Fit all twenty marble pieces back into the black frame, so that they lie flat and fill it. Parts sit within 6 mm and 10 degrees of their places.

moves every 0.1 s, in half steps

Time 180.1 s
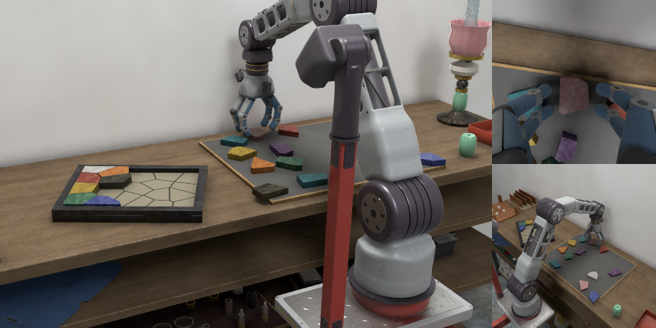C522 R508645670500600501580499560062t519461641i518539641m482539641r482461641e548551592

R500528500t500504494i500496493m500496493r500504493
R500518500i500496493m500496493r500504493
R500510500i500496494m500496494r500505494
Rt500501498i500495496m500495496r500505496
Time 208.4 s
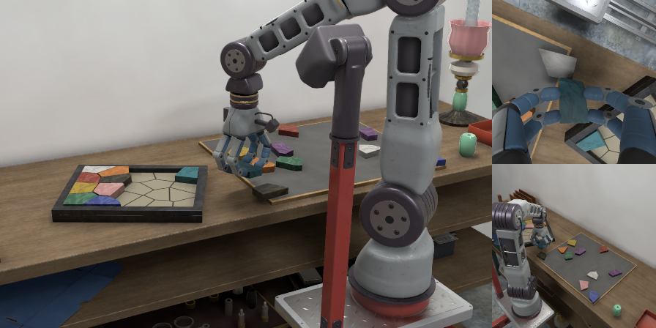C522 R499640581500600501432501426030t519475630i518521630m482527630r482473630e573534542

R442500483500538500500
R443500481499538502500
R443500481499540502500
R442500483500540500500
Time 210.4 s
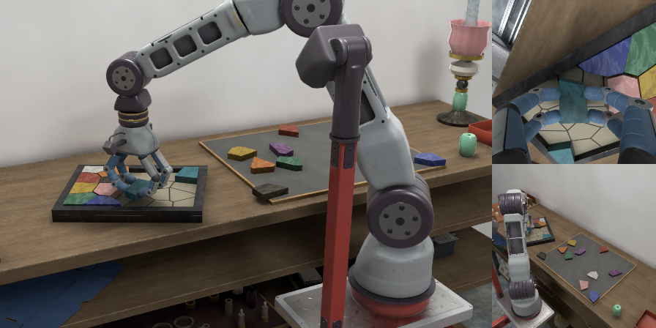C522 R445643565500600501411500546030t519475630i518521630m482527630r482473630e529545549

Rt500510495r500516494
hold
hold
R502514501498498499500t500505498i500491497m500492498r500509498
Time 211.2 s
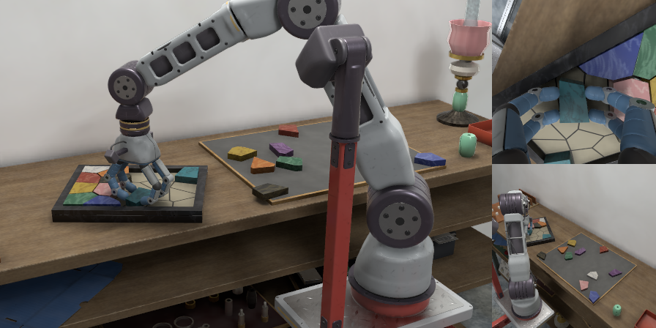C522 R445648565500600500411500545033t519474630i518523631m482528630r482471631e528546550

R500500500503500503500t500499500m500501500r500499500
R500496500505500509500t500494501i500505500m500505502r500496502
R500492500507502516500t500493501i500510500m500506504r500494504
R499492502510508519500t500496500i500508501m500504502r500496502
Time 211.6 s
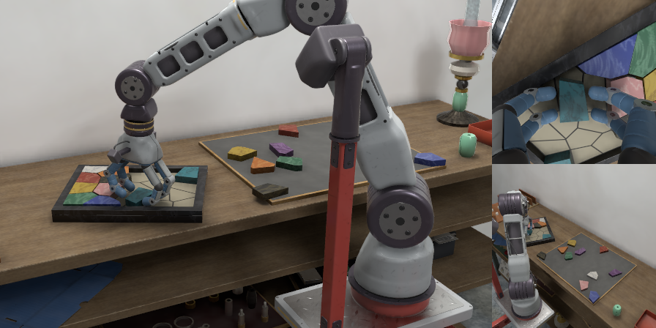C522 R445647566492600504412491546046t519468631i518530630m482533633r482466633e531544549

R498490504510514517500m500500499r500500499
R492494503506510511500
R487498506
R479502509r500501499
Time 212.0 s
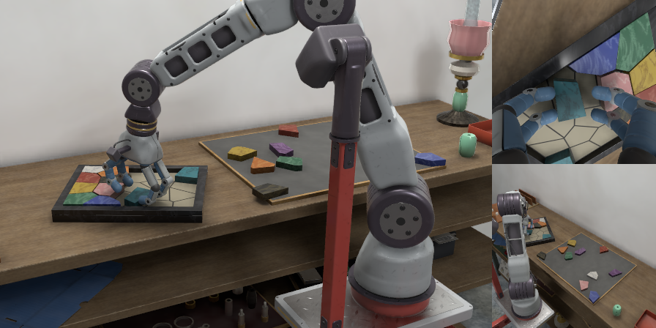C522 R443646566485599509415483550048t519468631i518532631m482532631r482467632e534543547

R474500511
R475500509
R477500508
R480502507
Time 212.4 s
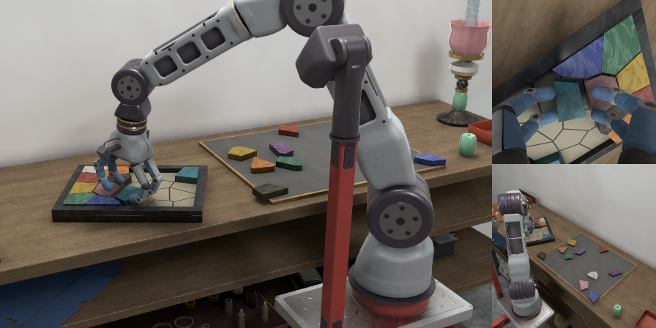C522 R437646569486599509415483550048t519468631i518532631m482532631r482468631e530545549

R484500507
R490500503
R495500502
hold
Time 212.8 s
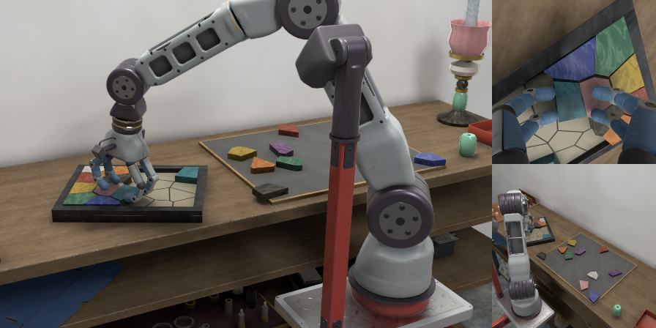C522 R436646569486599509415483550048t519468631i518532631m482532631r482468631e528546549

hold
hold
R501496498t500496505i500504505m500504505r500496505
R503490497t500494508i500506508m500506508r500494508
R503476497
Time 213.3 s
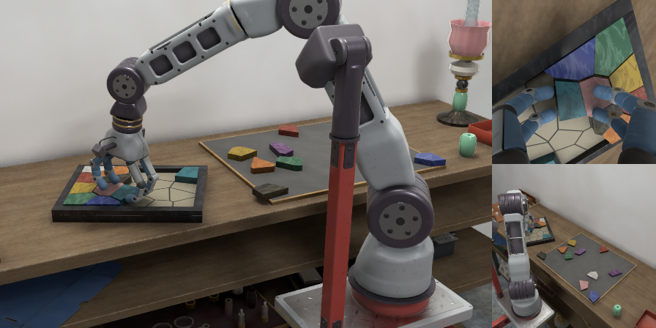C522 R436645569485599509415483550056t519464636i518536636m482536636r482464636e529545549

R506464502i500502503m500502503
R527464519501496498500t500497502
R551472538499492497500t499500500
R572482551499490497500
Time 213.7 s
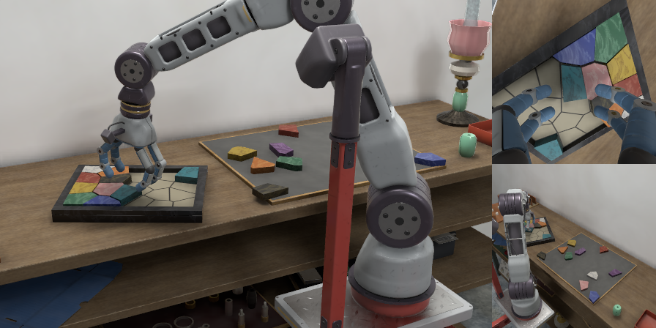C522 R442638573486599508414484548062t519461639i518538639m482538639r482462639e535543549

R584490560499488497500t500501499
R588496564499488497500
R588498564499488497500
R587498563499488497500
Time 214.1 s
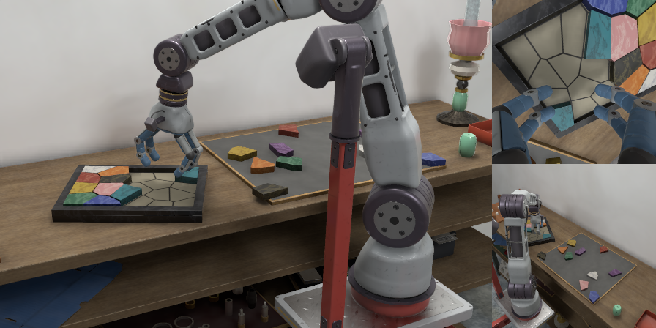C522 R458637584487599506410485541060t519462638i518538639m482538639r482462639e548538551

R587498561500486496500
R589500562500486496500
R588500564500488496500
R587498563500488496500
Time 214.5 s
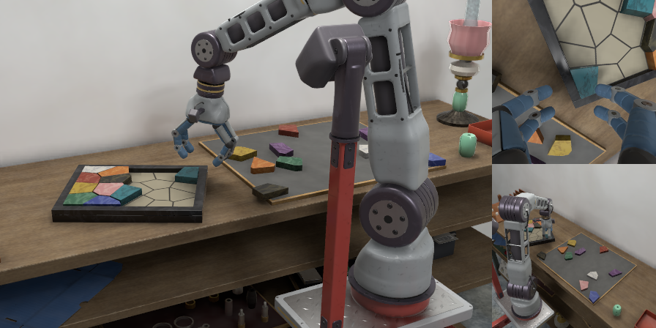C522 R477637598488599504406488532060t519462638i518538639m482538639r482462639e558536552

R587498563500488496500
R589500562500488496500
R587500561499488497500
R587498561501488498500
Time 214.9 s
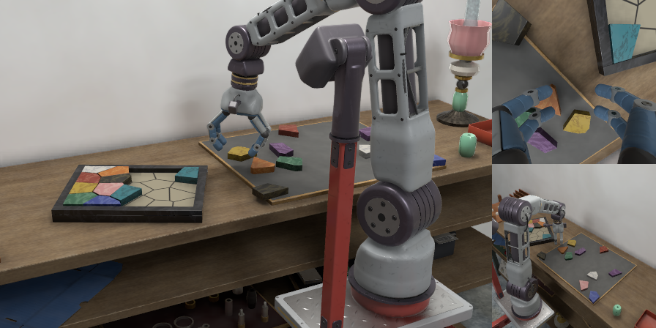C522 R498637612490600502403490522060t519462638i518538639m482538639r482462639e564536552

R588498564502486496500
R588500564500486494500
R587500563500488496500
R587500563502488496500
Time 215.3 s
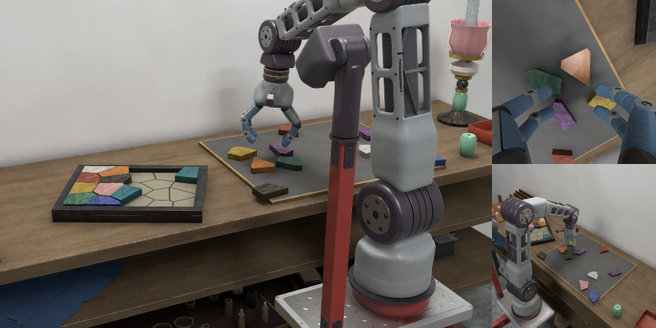C522 R517637626492600501401492512060t519462638i518538639m482538639r482462639e567536554

R589500562502488496500
R589500562502488496500
R588500564502488496500
R587500563502486494500
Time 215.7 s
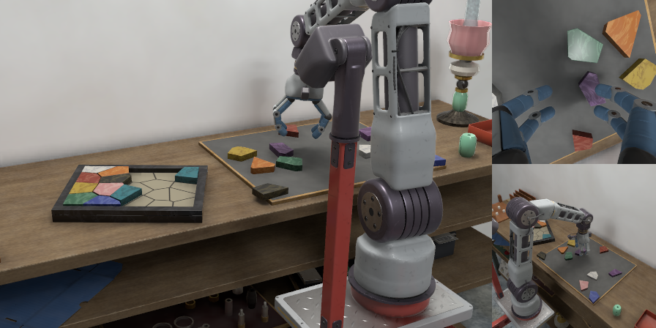C522 R534637638494600501400494504060t519462638i518538639m482538639r482462639e569536559

R587502561500486494500
R587500561500488496500
R588502564502488496500
R589500562502488496500
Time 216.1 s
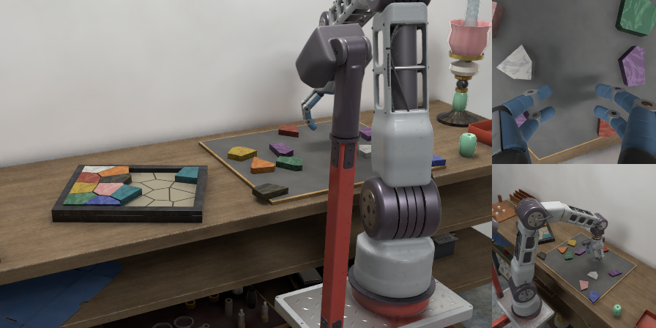C522 R556637653497600500400497493060t519462638i518538639m482538639r482462639e571538568

R587500561502488496500
R587504561502488496500
R586508561502488496500
R574516552502488496500
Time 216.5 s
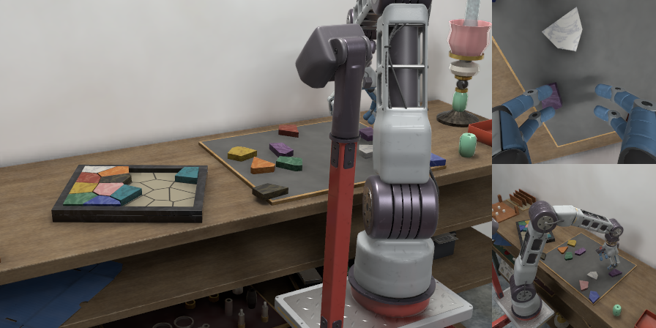C522 R575637666499600500401499484060t519462638i518538639m482538639r482462639e575542579

R557522540502490496500
R535524525502494496500
R517522511501496498500
hold
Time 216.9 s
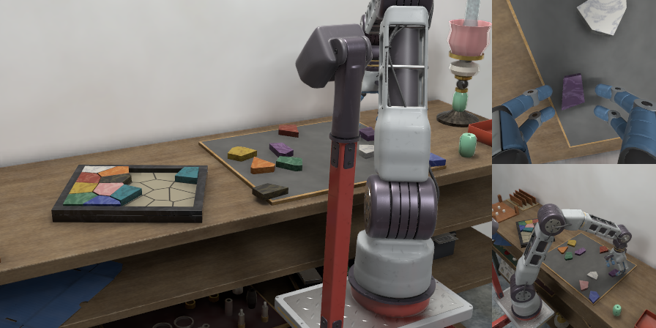C522 R583641672501600500402501479060t519462638i518538639m482538639r482462639e578544586

R500504500
R500500500
hold
R500502500t500502499i500498498m500498498r500502498
R501516498t500505494i500495493m500495493r500505493
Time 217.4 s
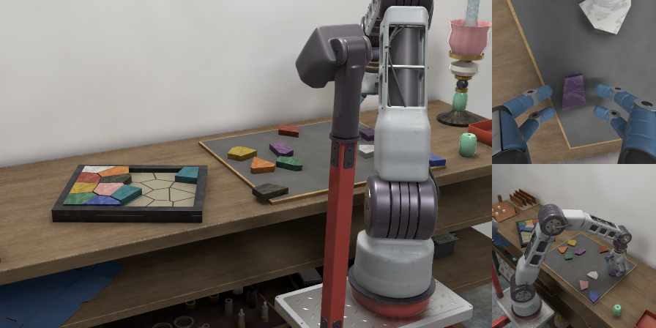C522 R583643672501600501402501478059t519462638i518538638m482538638r482463638e578545586

R501530498m500495493
R501534498i500496495m500496495r500504495
R500528500t500501498i500496497m500495497r500504497
R500518500t500501498i500495499r500504499
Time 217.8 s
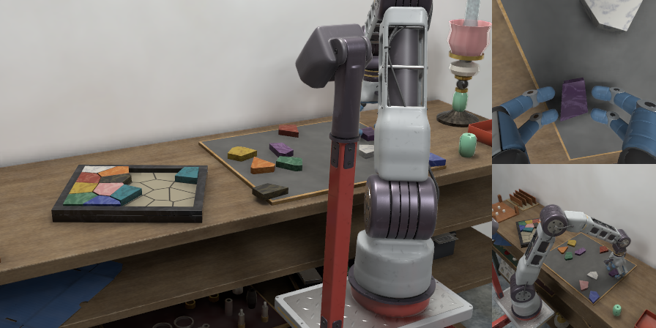C522 R584649672501600501402501478049t519467632i518531631m482531631r482469631e578546588

R500508500t500502498m500496499r500504499
Rt500503499i500495500m500495500r500505500
Rt500504500i500495500r500505500
Ri500495500m500501500r500499500
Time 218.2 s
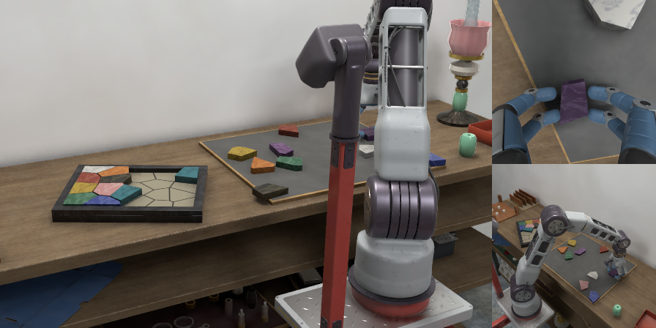C522 R584650672501600501402501478040t519470631i518526631m482528631r482472631e578546588

R500500500500498500500t500505500i500495500r500499500
Rt500505500i500495500
Rt500504500i500501500
Rt500499500i500499500
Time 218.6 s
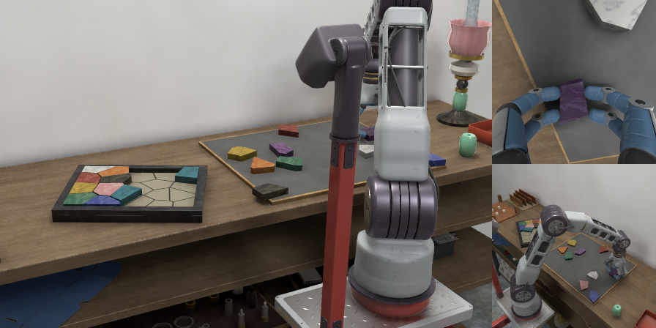C522 R584650672501600501403501477031t519475631i518522631m482529630r482471631e578546588

Rt500502498i500492497m500493498r500508497
Rt500506496i500485493m500486495r500514494
Rt500510495i500483491m500483493r500518492
hold
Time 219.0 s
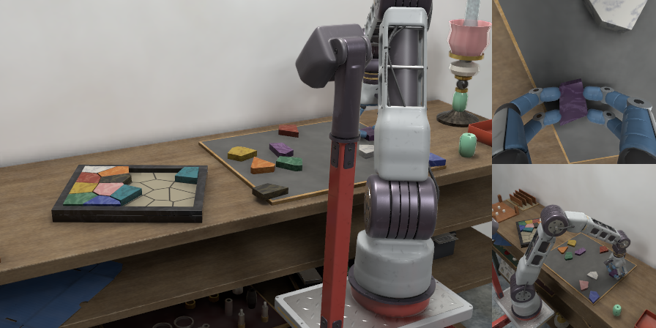C522 R584650672501600501403501477029t519475630i518520630m482526630r482473630e578546588

hold
R500496500t500509496r500516494
R500488500
R500474500500502500500
R495464496500506500500
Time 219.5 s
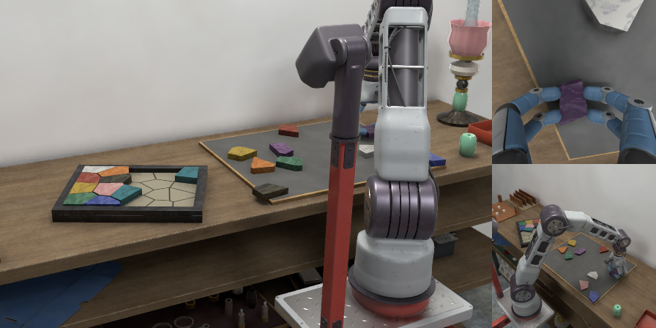C522 R584647672501600501402501478029t519476630i518520630m482526629r482473630e578545587

R479460483500516500500
R459462468500526500500
R441472454500532500500
R431484446500536500500
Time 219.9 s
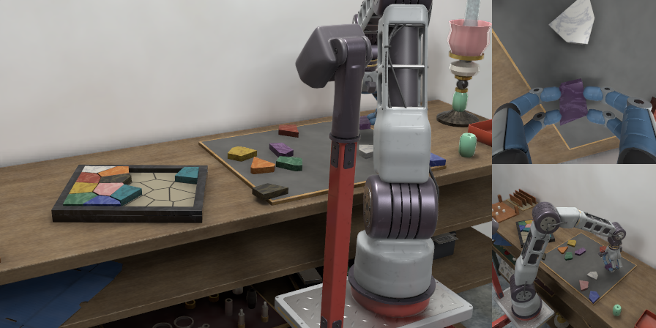C522 R576640666501600501400501495029t519476630i518520630m482526629r482473630e575542579

R428492443500538500500
R428496443497538501500
R428498443497536501500
R428500443499536502500
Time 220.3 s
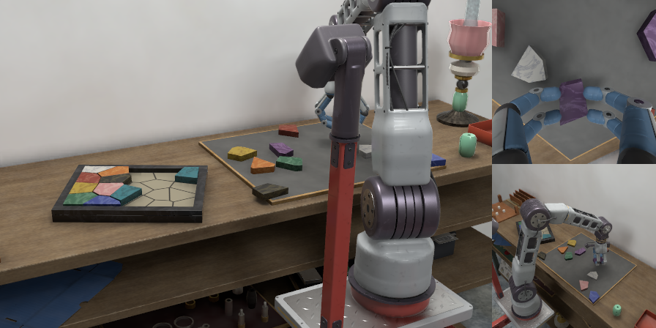C522 R560639653501600500403501523029t519476630i518520630m482526629r482473630e571538569

R428500443500538500500
R427500445499538502500
R426500444499538502500
R428498443499538502500
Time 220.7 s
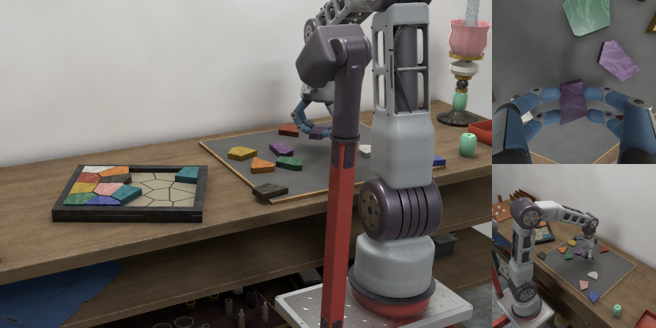C522 R545639641501600501413500549029t519476630i518520630m482526629r482473630e569536560

R428500443497538501500
R428498443497538501500
R426500442500538500500
R428498443500536500500
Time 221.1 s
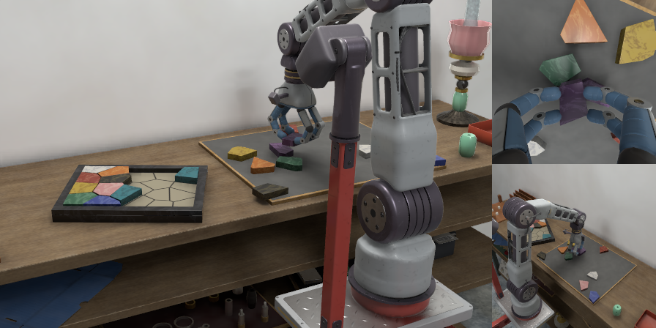C522 R531639630501600500428500569029t519476630i518520630m482526629r482473630e568536554

R428500443499536502500
R428500443499538502500
R426500442499538502500
R428500443499538502500
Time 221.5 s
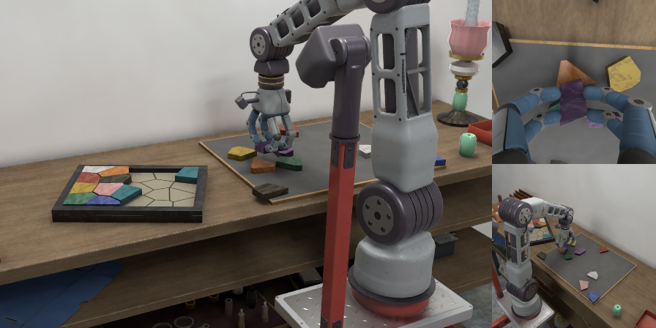C522 R515639618500600501449500586029t519476630i518520630m482526629r482473630e566535551

R428500443500538500500
R428500443500538500500
R428500443499538502500
R428500443499538502500
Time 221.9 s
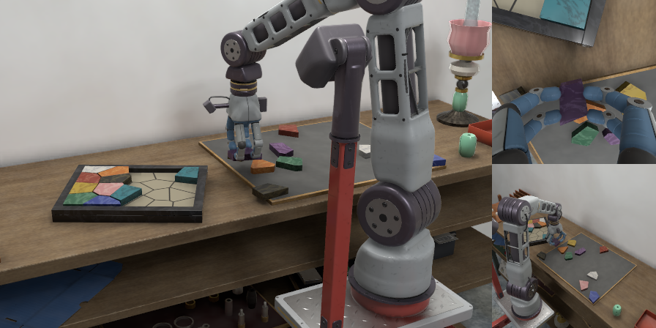C522 R500639606500600501475499597029t519476630i518520630m482526629r482473630e563536551

R428500443499538502500
R428500443499538502500
R428500443500538500500
R429502441500538500500
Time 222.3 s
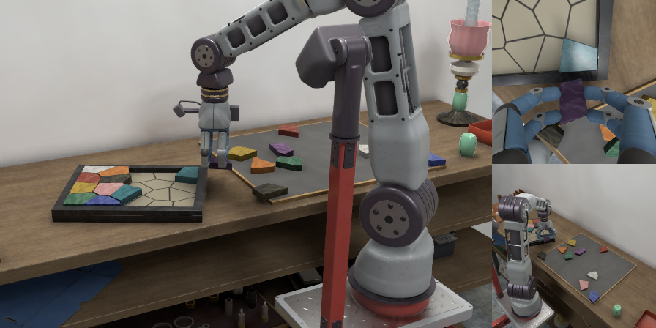C522 R482639592500600502507498600029t519476630i518520630m482526629r482473630e556537551

R429504441499538502500
R430506444499536502500
R438510451500532500500
R451512461500526500500
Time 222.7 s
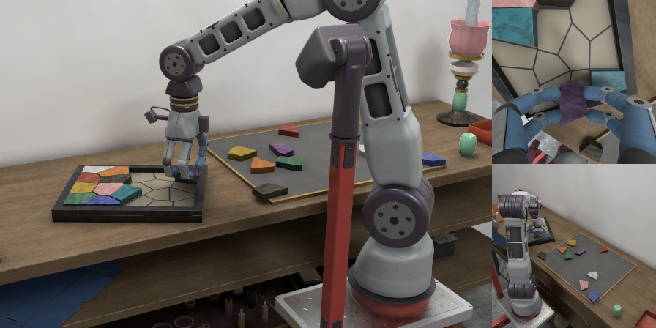C522 R468641580500600502533498594029t519476630i518520630m482526629r482473630e547539551

R469514476499518502500
R486516488499512502500
R495510496
hold
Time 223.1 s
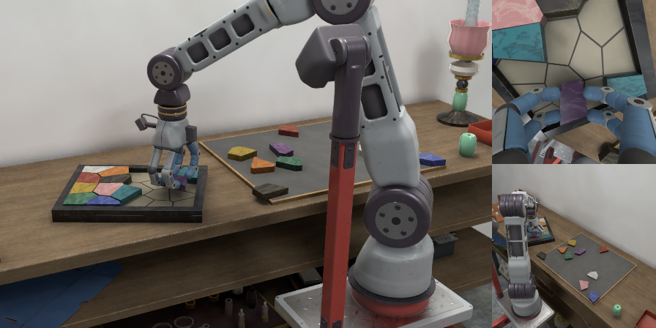C522 R463644576500600502542498591029t519476630i518520630m482526629r482473630e543540551

hold
R500514500498500499500t500507497i500488494m500489496r500512495
R500526500t500502499i500495498m500496499r500504499
R499524502t500499500i500500501m500500501r500500501
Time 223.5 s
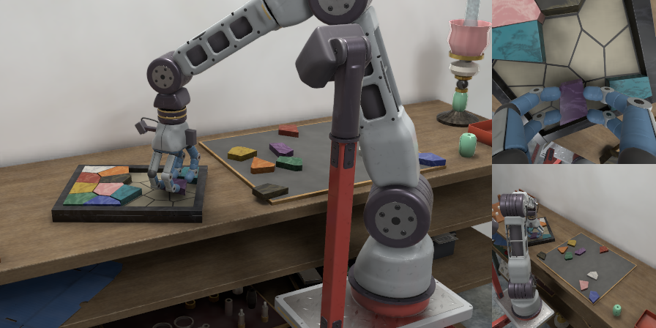C522 R463646576500600501542499591029t519475630i518520630m482526630r482473630e542540551

R500512500i500501500m500501500r500499500
Rt500499500
R500500500503500499500t500499500i500501499m500501499r500500499
R500498500508500497500t500497500i500503499m500502499r500498499
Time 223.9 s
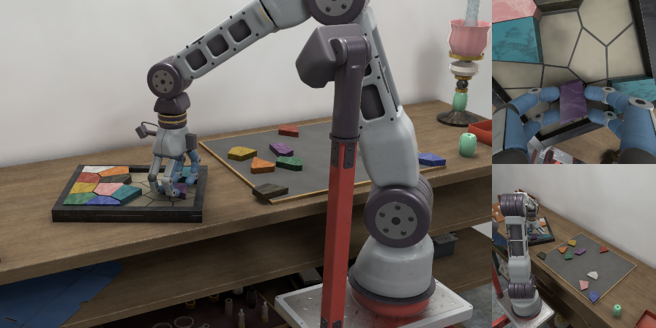C522 R463648577500600502542498591032t519474630i518522631m482528630r482471631e541541551

R500494500516500493500t500495500i500507500m500505502r500495502
R502492501519508490500i500509500
R504494502519516490500m500502500r500498500
R508496507511512494500r500501499
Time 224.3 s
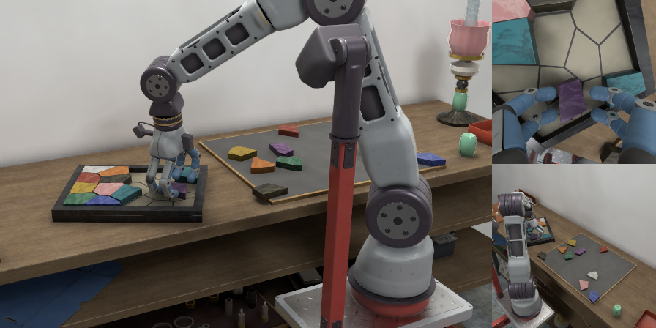C522 R464647577507599514547485587045t519469630i518530630m482532631r482467632e539541549

R509498515m500499499
R513500522
R514500525
R514500525
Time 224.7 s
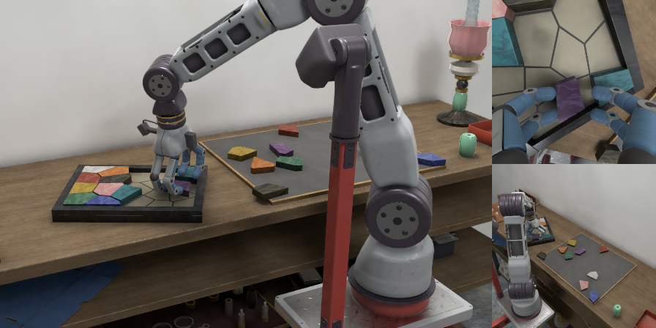C522 R466646581508599515548483586047t519468630i518531630m482532630r482468631e540541550

R513500522
R512500518
R509500515
R505500509
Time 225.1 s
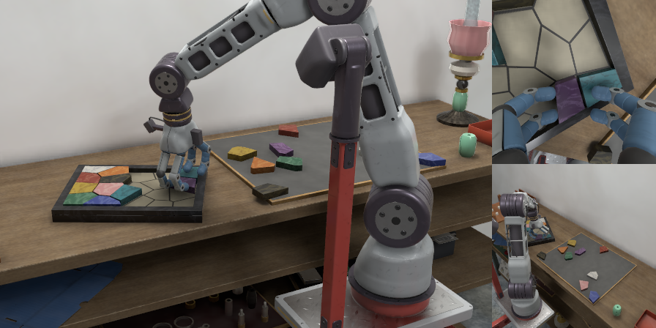C522 R469646585508599515548483586047t519468630i518531630m482531630r482468631e542540551

R502500505
hold
hold
hold
R498496499t499496505i500504505m500504505r500496504
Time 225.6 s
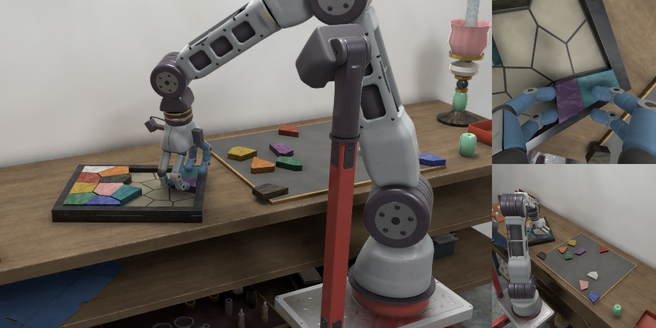C522 R469646586508599515548483586047t519468630i518531630m482531630r482468631e542540551

R497490497t499492510i500507509m500507509r500493509
R497476497t500492512i500505510m500505510r500492511
R504462500i500506508m500506508
R531460508
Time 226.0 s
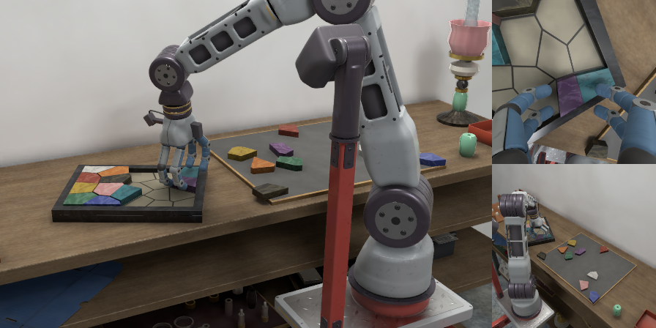C522 R469642586508599515548483586064t519460643i518539641m482539641r482459642e544540551

R560468518499498502500t500498501
R585482526497496501500t500500499
R602492531496496500500
R610496532496496500500
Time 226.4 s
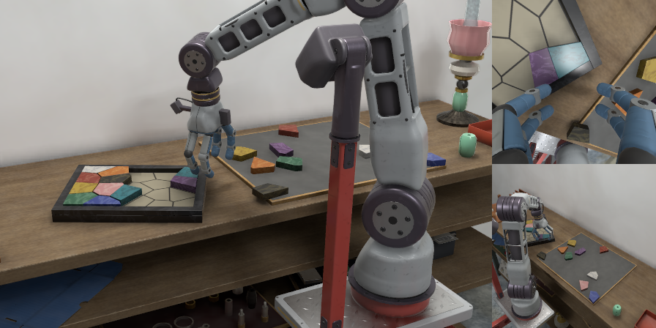C522 R486637590507599513546485587066t519459643i518542643m482542643r482459643e559536548

R610496532497496501500t500499500
R608498531497496501500t500499501
R608498533497496501500
R609498534497496501500
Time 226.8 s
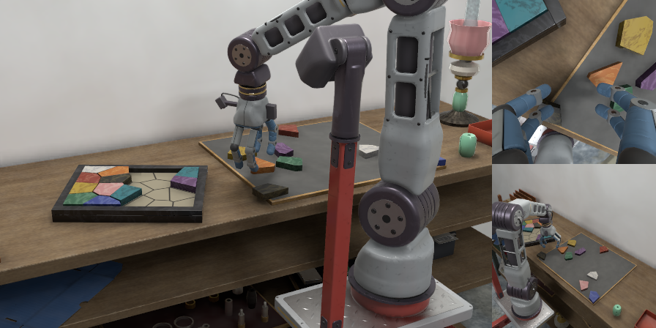C522 R509637597504599511544488589067t519459643i518542643m482542643r482459643e575534541

R609500534496496500500
R609500534496496500500
R609498534
R609498534498496499500
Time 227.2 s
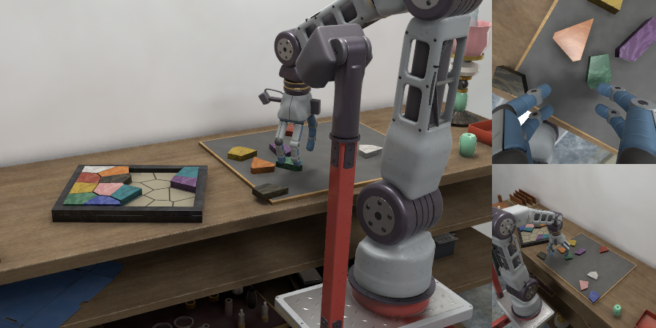C522 R533637604503600508541492591067t519459643i518542643m482542643r482459643e582535531

R609500534497496501500
R611500534497496501500
R611498534498496499500
R611498534496496498500
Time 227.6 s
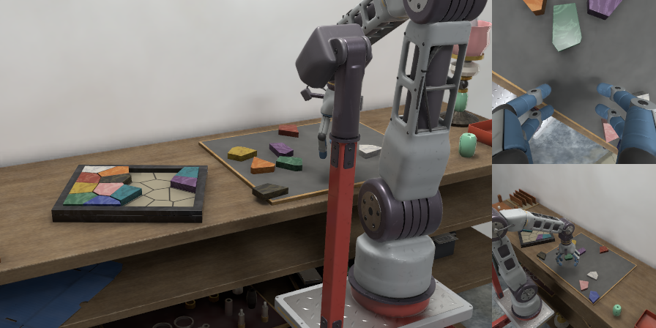C522 R554637610501600506539494592067t519459644i518542643m482542643r482459643e579536525

R611500534496496498500
R611504534496496498500
R608506533498496499500
R594512529498496499500
